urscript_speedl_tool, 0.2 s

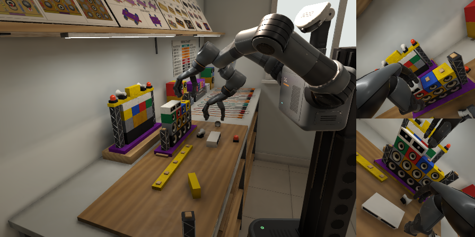R 168 382 1054, 1 100 0, -94 1 35, 63, tips 17 7 124, 27 86 125, 6 86 125, -16 86 121. L 29 245 1026, -3 100 -1, 96 2 -29, 43, tips 17 -16 124, 26 -76 124, 6 -76 125, -15 -77 121. Base. Camera 508, -2 34 94, 100 5 0

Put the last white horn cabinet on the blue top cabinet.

speedl(in_tool([0.189, -0.025, 0.098, -0.02, 0.00, -0.04]), a=5) # right
rq_move(86) # right
set_thumb([0.000, 0.000, 0.000]) # right
set_index([0.000, 0.000, 0.000]) # right
set_middle([0.000, 0.000, 0.000]) # right
set_ring([0.000, 0.000, 0.000]) # right
speedl(in_tool([-0.264, 0.070, 0.045, 0.01, 0.06, -0.18]), a=5) # left
rq_move(140) # left
set_thumb([0.000, 0.000, 0.000]) # left
set_index([0.000, 0.000, 0.000]) # left
set_middle([0.000, 0.000, 0.000]) # left
set_ring([0.000, 0.000, 0.000]) # left
set_base([0.000, 0.000, 0.00])
